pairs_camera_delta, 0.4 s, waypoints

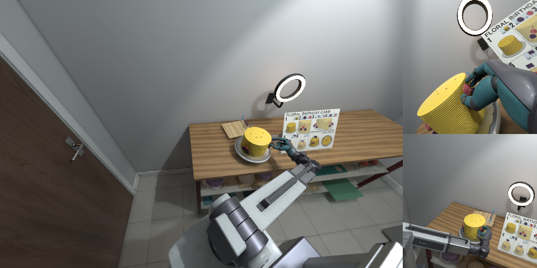R 457 53 862, -87 -17 47, 42 -75 50, 29, tips 15 25 122, 24 69 123, 6 69 123, -9 30 75, -17 31 67. Base. Camera 1655, 0 -71 -71

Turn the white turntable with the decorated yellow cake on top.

position x=+12 y=+4 z=-4 rotation rx=+0.4 ry=-0.6 rz=+0.6 grip=+7 thumb thumb_x=+0 thumb_y=-3 thumb_z=+0 index index_x=+0 index_y=+4 index_z=+0 middle middle_x=+1 middle_y=+4 middle_z=+0 ring ring_x=+0 ring_y=+1 ring_z=+2 little little_x=+0 little_y=+1 little_z=+3 | base forward=+0 left=+0 turn_left=+0.0
